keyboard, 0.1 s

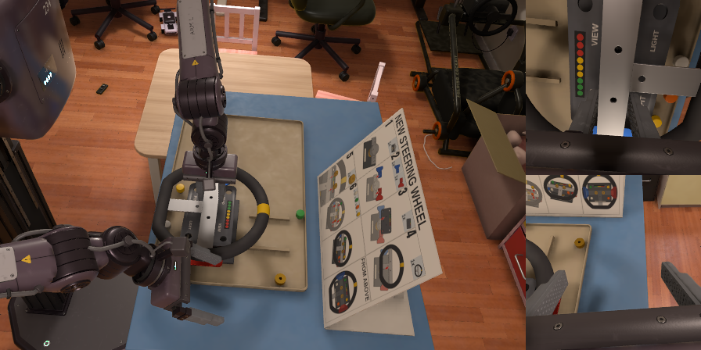R -28 766 387, 75 66 7, 10 0 -100, 110. L -54 819 643, 1 100 0, -100 1 3, 34. Base. Camera 919, 6 75 66, 100 -8 0

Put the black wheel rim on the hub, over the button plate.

L> x34
